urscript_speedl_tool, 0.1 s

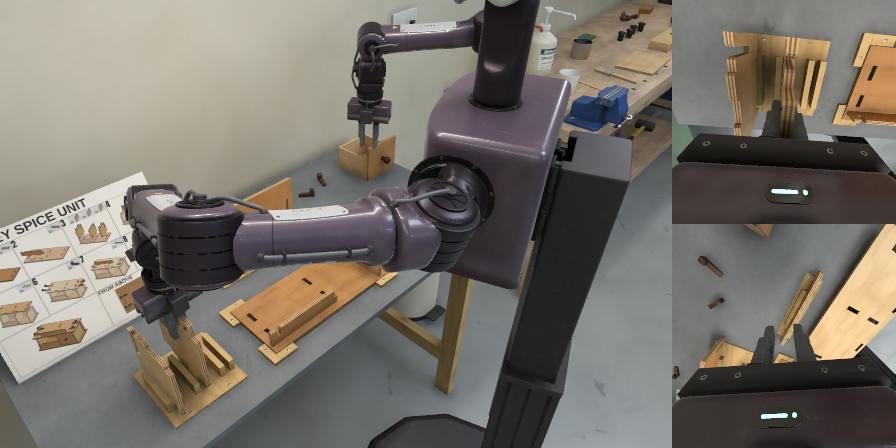R 81 692 1304, 0 100 0, 97 0 -26, 24. L -312 757 685, -1 100 0, 71 0 70, 9. Base. Camera 901, -1 60 80, 100 1 0

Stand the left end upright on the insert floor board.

speedl(in_tool([0.000, 0.000, 0.000, 0.00, 0.00, 0.00]), a=5) # right
rq_move(198) # right
speedl(in_tool([0.001, 0.168, -0.043, 0.00, 0.00, 0.00]), a=5) # left
rq_move(255) # left
set_base([0.000, 0.000, 0.00])
